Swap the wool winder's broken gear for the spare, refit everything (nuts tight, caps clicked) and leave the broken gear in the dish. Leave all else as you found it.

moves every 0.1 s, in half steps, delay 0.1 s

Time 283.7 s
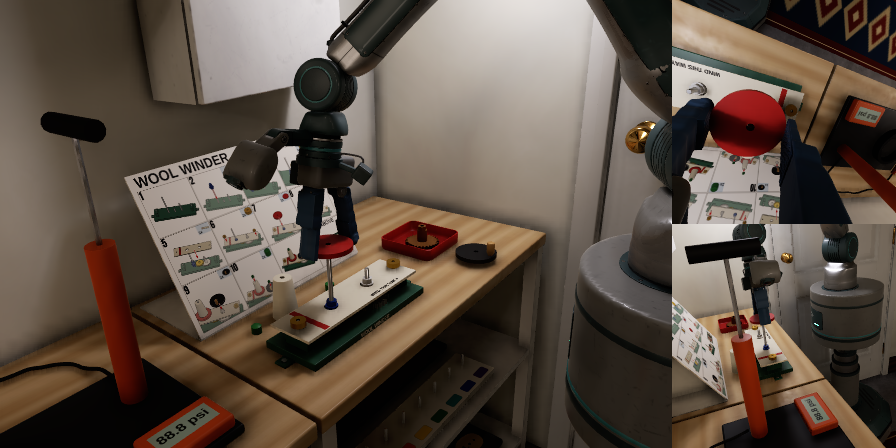C522 R484593443485598483436478426079e567471442

R504502500
R504502500
R504502500
R504502500
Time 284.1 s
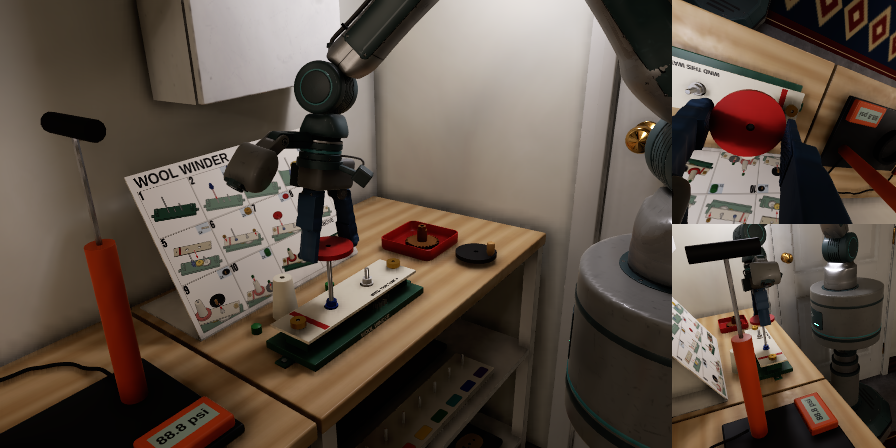C522 R484594443485597483436478426079e567471442

hold
hold
hold
R502506500
R502520500
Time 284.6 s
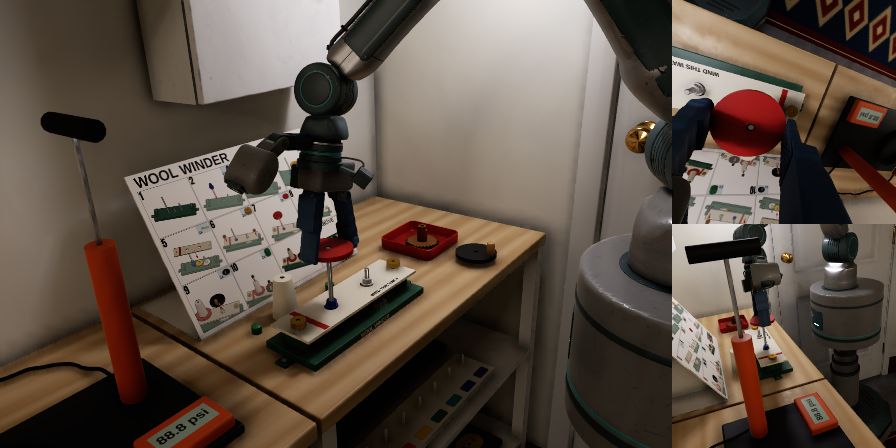C522 R484595443485597483436478426079e567471442

R502540500
R502552500
R502560500
R502558500
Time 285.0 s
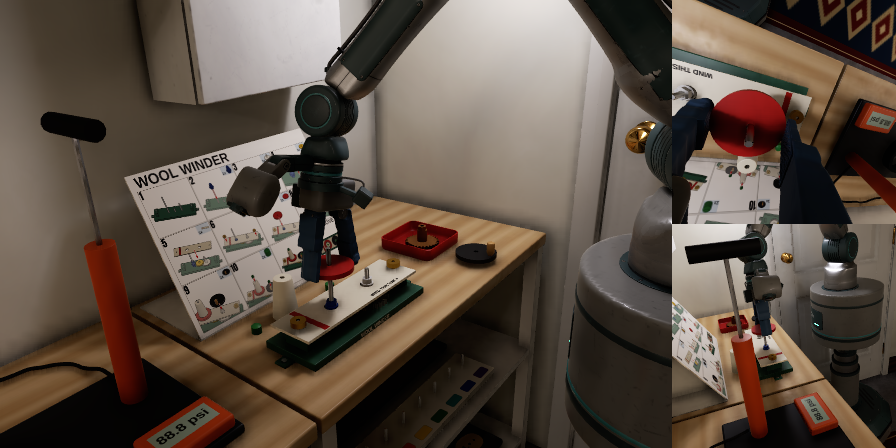C522 R484604443486598483436478426079e562474443

R504546500
R504528500
R504512500
hold
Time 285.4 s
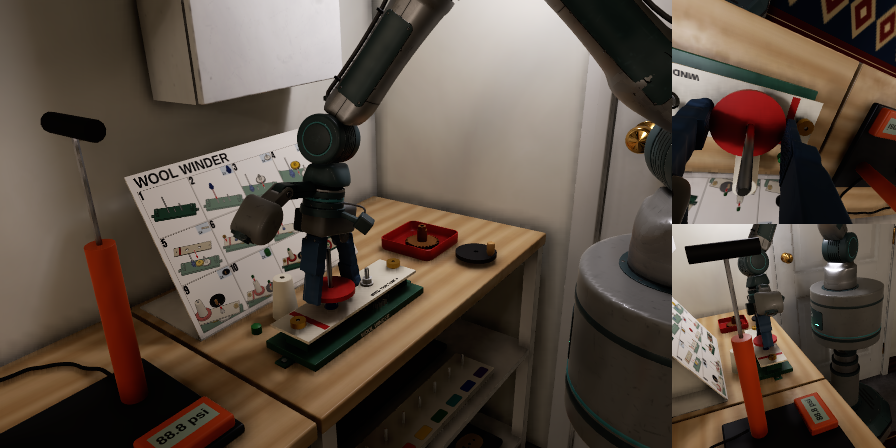C522 R484613443485597483436478426079e557479444

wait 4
R502498500
R502502500
hold
R502502500
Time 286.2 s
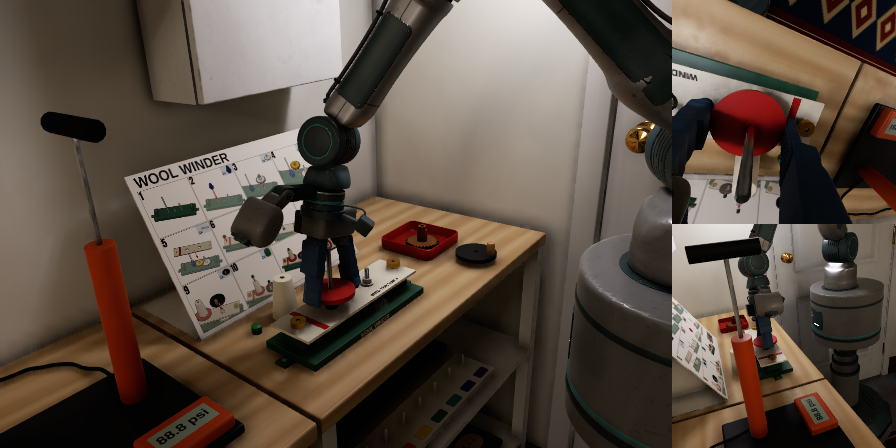C522 R484614443486598483436478426079e556479444

R502500498
R502502498
hold
R504500500
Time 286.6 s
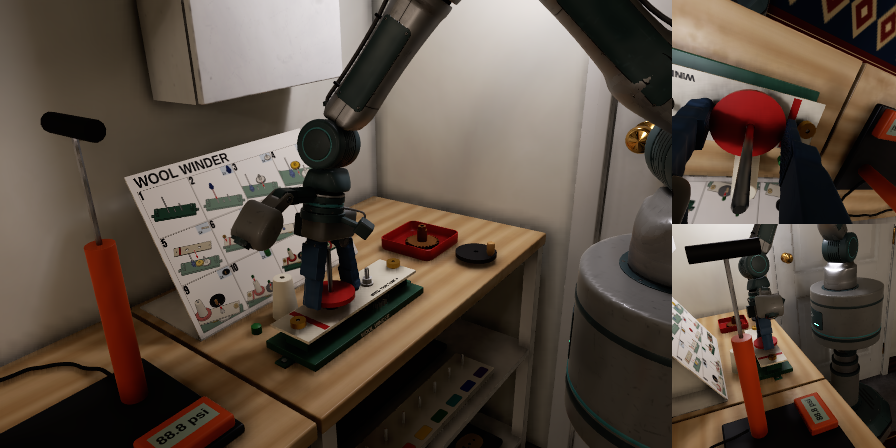C522 R484615443486598483436478426079e556480444

R504504500
R502508500
hold
R502500500
